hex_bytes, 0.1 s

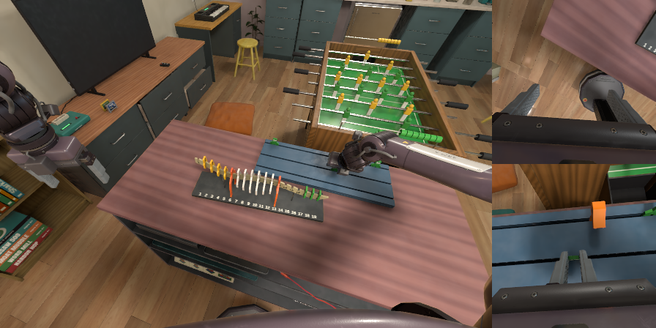R 361 624 512, 17 85 51, 95 0 -31, 17. L -411 411 294, 0 100 0, 99 0 11, 110. Base. Head -7 50. Camera 677, 0 77 64, 100 0 0

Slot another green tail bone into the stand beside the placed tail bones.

81D7FD7E08087FC806FFE800800800800800800000800800800800800
